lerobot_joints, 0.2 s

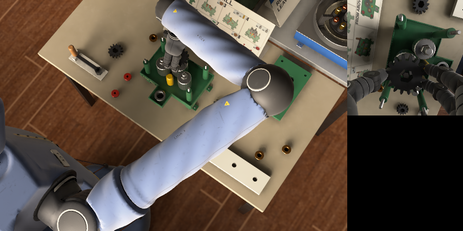R joints 114 24 -121 112 -63 13 -16, 699 -68 997, 0 1 -100, -98 -19 0, 64, tips 0 -43 176, 15 44 178, -15 42 178. Torso joints 739. Base. Camera 196 -504 2509, 19 20 -96, 59 -81 -5
{"j1.pos": 113.6, "j2.pos": 24.2, "j3.pos": -120.9, "j4.pos": 111.7, "j5.pos": -62.8, "j6.pos": 12.5, "j7.pos": -16.1, "grip.pos": 42, "thumb_x.pos": 0.0, "thumb_y.pos": -43.1, "thumb_z.pos": 176.3, "index_x.pos": 15.2, "index_y.pos": 44.4, "index_z.pos": 177.9, "middle_x.pos": -15.2, "middle_y.pos": 41.7, "middle_z.pos": 177.8, "t1.pos": 738.5, "forward.pos": 0.0, "left.pos": 0.0, "turn_left.pos": 0.0}

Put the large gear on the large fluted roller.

{"j1.pos": 112.4, "j2.pos": 24.1, "j3.pos": -121.2, "j4.pos": 111.5, "j5.pos": -62.3, "j6.pos": 11.3, "j7.pos": -16.1, "grip.pos": 32, "thumb_x.pos": 0.0, "thumb_y.pos": -23.1, "thumb_z.pos": 172.4, "index_x.pos": 15.2, "index_y.pos": 26.7, "index_z.pos": 174.9, "middle_x.pos": -15.2, "middle_y.pos": 27.3, "middle_z.pos": 175.5, "t1.pos": 738.7, "forward.pos": 0.0, "left.pos": 0.0, "turn_left.pos": 0.0}
